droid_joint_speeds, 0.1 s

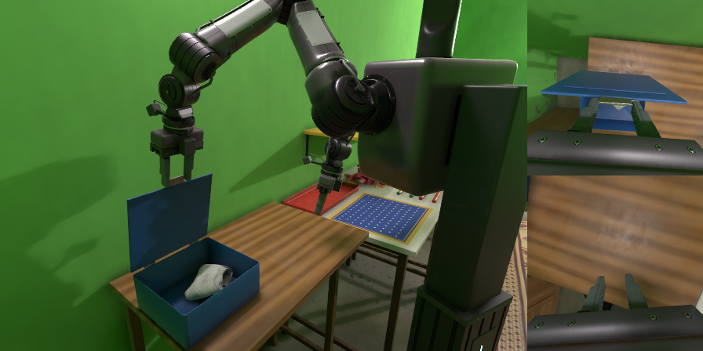R joints 92 11 -109 113 -58 -11 -35, 332 75 954, 5 25 -97, 70 -70 -15, 30. L joints 142 0 100 124 53 24 -16, 286 534 1146, 19 9 -98, 41 -91 0, 50. Torso joints 816. Base. Camera -412 636 1372, 86 -41 -31, -43 -90 -1

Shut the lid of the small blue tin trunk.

[-0.01, -0.01, -0.01, -0.02, 0.01, -0.01, -0.01, 0.73, -0.19, 0.02, -0.14, 0.35, -0.05, 0.12, -0.38, 0.60, 0.005, 0.000, 0.000, 0.00]
